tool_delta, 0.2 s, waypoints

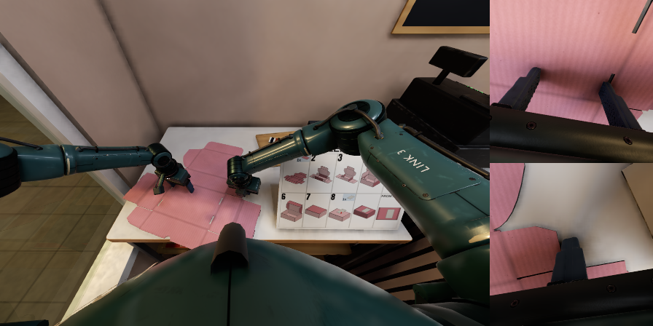R 11 557 368, 15 95 26, 94 -6 -32, 0. L -261 560 393, 4 99 12, -94 0 34, 79. Base. Head -4 47. Camera 575, 0 73 69, 100 0 0

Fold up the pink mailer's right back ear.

R499495507500500500501 L503502515500500501501 B500500500
